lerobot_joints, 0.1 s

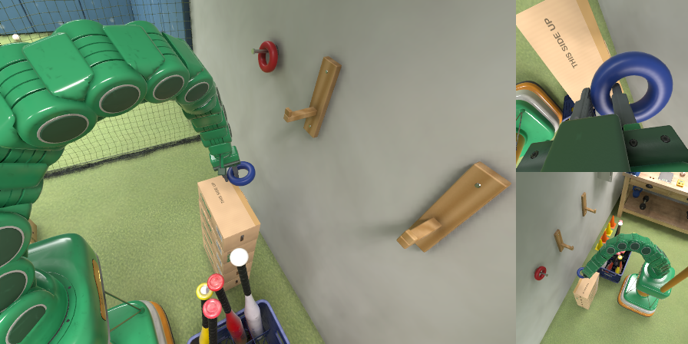R joints -43 14 18 25 -67 12 -5, 631 271 767, 24 -6 -97, 94 -22 25, 30. Camera 348 -315 1498, 38 56 -73, 88 -47 10
{"j1.pos": -42.5, "j2.pos": 14.5, "j3.pos": 17.8, "j4.pos": 25.2, "j5.pos": -66.6, "j6.pos": 11.5, "j7.pos": -4.9, "grip.pos": 32}

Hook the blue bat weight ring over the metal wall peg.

{"j1.pos": -42.4, "j2.pos": 13.9, "j3.pos": 10.8, "j4.pos": 25.5, "j5.pos": -67.2, "j6.pos": 10.9, "j7.pos": 7.8, "grip.pos": 1}
